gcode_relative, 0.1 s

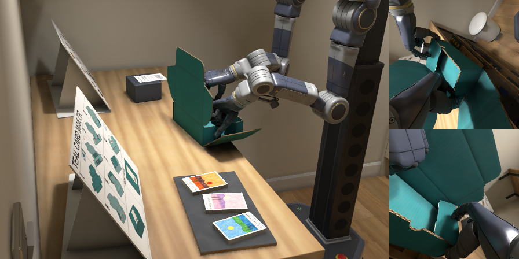R 468 -38 911, 35 -31 -88, 93 3 36, 67, tips 6 -1 123, 25 79 125, 5 83 122, -10 40 65, -21 39 58. L 490 173 877, 50 17 -85, -10 99 13, 0, tips 15 -43 124, 16 -55 126, 6 -45 63, -10 -43 56, -22 -41 51. Base. Camera 969 1482 1544, -27 -86 -43, -96 28 3

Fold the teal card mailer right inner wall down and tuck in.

T1 G91 G1 X0.1 Y0.0 Z0.5 A1.8 B0.1 C0.0 S63.8
T2 G91 G1 X-0.1 Y0.3 Z0.6
